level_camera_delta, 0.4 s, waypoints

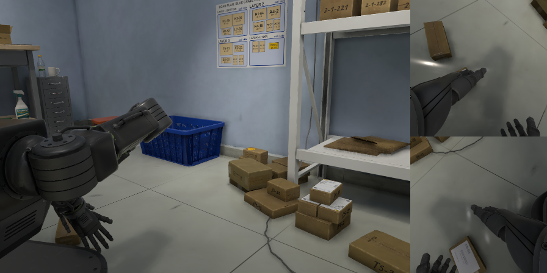R -367 469 854, -33 60 73, 69 68 -25, 31, tips 58 74 73, 28 113 88, 5 121 93, -18 114 89, -39 96 78. L -401 469 891, 71 60 -36, 22 -68 -70, 31, tips 58 -74 73, 27 -113 88, 5 -121 93, -18 -114 89, -39 -96 77. Base. Camera 673, -1 22 97, 100 3 0

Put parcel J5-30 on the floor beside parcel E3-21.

R500500500500500500501t500499500i500500500m500500500r500500500l500500500 L500500500500500500499i500500500m500500500r500501501l500500500 B523478492
